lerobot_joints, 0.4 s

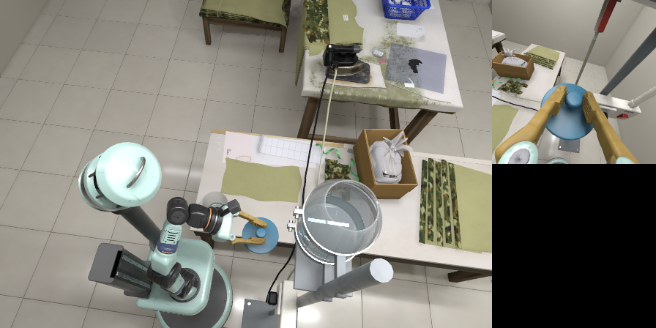R joints -72 -8 55 121 -96 44, 300 121 670, 90 0 -44, 0 -100 0, 26. Torso joints 588. Camera 284 -98 1486, -5 45 -89, 99 13 1
{"j1.pos": -72.2, "j2.pos": -7.8, "j3.pos": 54.6, "j4.pos": 120.8, "j5.pos": -95.7, "j6.pos": 44.5, "grip.pos": 26, "t1.pos": 588.1}

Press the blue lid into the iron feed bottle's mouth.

{"j1.pos": -72.2, "j2.pos": -8.9, "j3.pos": 57.3, "j4.pos": 121.0, "j5.pos": -94.9, "j6.pos": 45.8, "grip.pos": 1, "t1.pos": 630.9}
